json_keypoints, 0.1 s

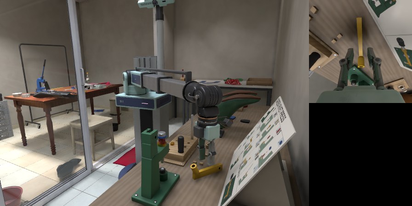R 675 693 65, 0 0 -100, 59 81 0, 35. Base. Camera 1337 843 420, -86 -46 -22, -46 89 -3
{"arm": {"points": [675.1, 693.1, 185.0, 658.8, 670.5, 65.0, 691.4, 715.4, 65.0]}, "base": [0.0, 0.0, 0.000]}

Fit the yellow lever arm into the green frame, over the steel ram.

{"arm": {"points": [677.2, 691.1, 165.4, 660.9, 669.5, 45.2, 693.5, 714.4, 45.6]}, "base": [-0.2, 0.0, 0.000]}
